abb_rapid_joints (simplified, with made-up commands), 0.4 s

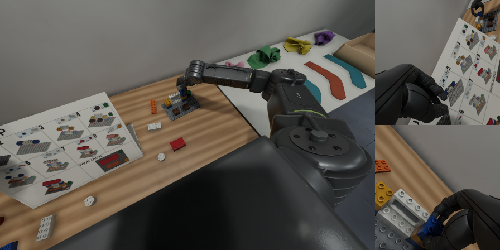R joints 61 54 -74 102 45 -60 50, 568 -227 67, 0 -1 -100, 100 10 0, 26, tips 13 20 104, 20 58 105, 6 58 105, -8 35 47, -18 35 43. L joints 105 99 -78 119 109 -79 -11, 378 380 318, 0 0 -100, -83 56 0, 3, tips 12 -31 105, 20 -47 106, 5 -47 105, -8 -34 56, -18 -32 50. Torso joints 665. Base. Camera 113 -29 559, 45 -23 -86, -45 -90 0
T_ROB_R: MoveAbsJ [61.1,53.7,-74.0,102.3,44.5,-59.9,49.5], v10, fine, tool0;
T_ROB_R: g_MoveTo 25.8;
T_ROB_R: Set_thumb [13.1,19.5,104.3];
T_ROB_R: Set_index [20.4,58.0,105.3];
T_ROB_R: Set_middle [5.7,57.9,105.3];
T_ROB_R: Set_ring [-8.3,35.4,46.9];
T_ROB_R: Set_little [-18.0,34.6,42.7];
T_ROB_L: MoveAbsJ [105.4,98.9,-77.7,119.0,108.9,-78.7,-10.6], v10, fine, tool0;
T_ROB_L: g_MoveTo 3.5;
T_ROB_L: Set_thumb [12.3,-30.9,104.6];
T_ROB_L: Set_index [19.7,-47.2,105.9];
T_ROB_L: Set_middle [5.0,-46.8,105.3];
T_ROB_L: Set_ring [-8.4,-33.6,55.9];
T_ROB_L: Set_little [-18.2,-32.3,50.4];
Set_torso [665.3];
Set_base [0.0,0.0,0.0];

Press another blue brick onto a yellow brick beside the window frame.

T_ROB_R: MoveAbsJ [60.6,53.4,-74.1,101.5,44.2,-59.3,49.5], v10, fine, tool0;
T_ROB_R: g_MoveTo 11.4;
T_ROB_R: Set_thumb [15.7,45.1,95.4];
T_ROB_R: Set_index [18.8,44.1,101.3];
T_ROB_R: Set_middle [4.8,44.0,100.2];
T_ROB_R: Set_ring [-8.4,35.5,46.6];
T_ROB_R: Set_little [-17.4,33.9,43.3];
T_ROB_L: MoveAbsJ [105.3,98.6,-77.7,118.8,108.8,-78.7,-10.6], v10, fine, tool0;
T_ROB_L: g_MoveTo 2.9;
T_ROB_L: Set_thumb [12.5,-31.7,105.0];
T_ROB_L: Set_middle [4.9,-46.9,105.3];
T_ROB_L: Set_ring [-8.2,-33.7,56.3];
T_ROB_L: Set_little [-18.1,-32.3,50.5];
